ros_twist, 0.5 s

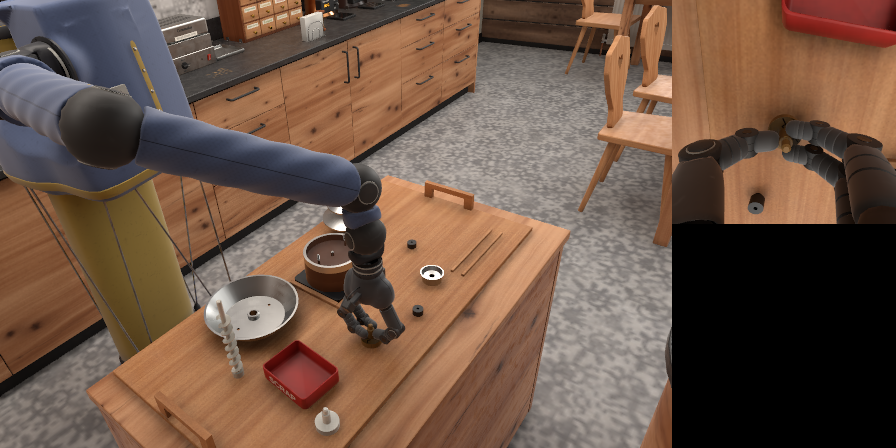R 890 -125 37, 0 0 -100, -99 14 0, 4, tips 0 -16 158, 15 11 160, -15 9 160. Base. Camera 1296 -820 863, -47 69 -55, 85 52 -8

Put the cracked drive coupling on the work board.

twist: {linear: {x: 0.000, y: 0.001, z: -0.008}, angular: {x: 0.00, y: 0.00, z: 0.00}}
gripper: {position: 0.001}
thumb: {thumb_x: 0.000, thumb_y: 0.000, thumb_z: 0.000}
index: {index_x: 0.000, index_y: 0.000, index_z: 0.000}
middle: {middle_x: 0.000, middle_y: 0.000, middle_z: 0.000}
cmd_vel: {linear: {x: 0.000, y: 0.000}, angular: {z: 0.000}}
